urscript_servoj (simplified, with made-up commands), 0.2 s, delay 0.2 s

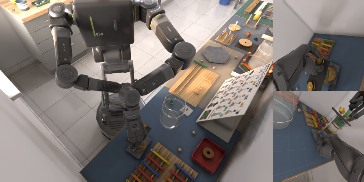R joints 67 -1 -116 84 -165 71 -71, 437 108 10, 20 3 -98, 97 14 20, 0, tips 32 78 95, 29 110 121, 6 40 64, -10 37 59, -22 37 54. L joints 79 24 -90 83 44 -72 76, 587 90 169, 0 0 -100, -99 -15 0, 29, tips 15 -25 124, 24 -69 125, 6 -69 125, -9 -39 63, -21 -39 58. Torso joints 377. Base. Camera 865 92 893, -61 4 -79, 9 100 -2
right: servoj([1.1637, -0.0221, -2.0264, 1.4593, -2.8830, 1.2437, -1.2440])
right: rq_move(255)
right: set_thumb([0.032, 0.078, 0.095])
right: set_index([0.029, 0.110, 0.121])
right: set_middle([0.006, 0.040, 0.064])
right: set_ring([-0.010, 0.037, 0.059])
right: set_little([-0.022, 0.037, 0.054])
left: servoj([1.3767, 0.4188, -1.5701, 1.4526, 0.7761, -1.2645, 1.3267])
left: rq_move(179)
left: set_thumb([0.015, -0.025, 0.124])
left: set_index([0.024, -0.069, 0.125])
left: set_middle([0.006, -0.069, 0.125])
left: set_ring([-0.009, -0.039, 0.063])
left: set_little([-0.021, -0.039, 0.058])
set_torso([0.377])
set_base([0.000, 0.000, 0.0000])

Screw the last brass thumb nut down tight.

right: servoj([1.1590, -0.0245, -2.0266, 1.4456, -2.8591, 1.2312, -1.2591])
right: set_thumb([0.032, 0.078, 0.094])
right: set_index([0.028, 0.101, 0.124])
right: set_middle([0.005, 0.040, 0.065])
right: set_ring([-0.010, 0.038, 0.059])
right: set_little([-0.022, 0.038, 0.055])
left: servoj([1.3498, 0.1241, -1.4971, 1.0873, 0.7527, -1.7597, 1.9401])
left: rq_move(178)
left: set_thumb([0.014, -0.026, 0.124])
left: set_ring([-0.010, -0.040, 0.065])
left: set_little([-0.021, -0.039, 0.059])
set_torso([0.378])
